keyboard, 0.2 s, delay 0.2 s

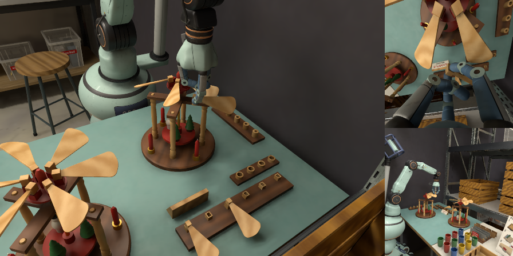R 20 361 588, -1 100 3, 98 2 -18, 19, tips 0 28 103, 13 4 146, -11 4 146. Base. Camera 1432, 2 62 78, 100 -4 0

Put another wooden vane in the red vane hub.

> a10 r26 w43 q11 l1 x15
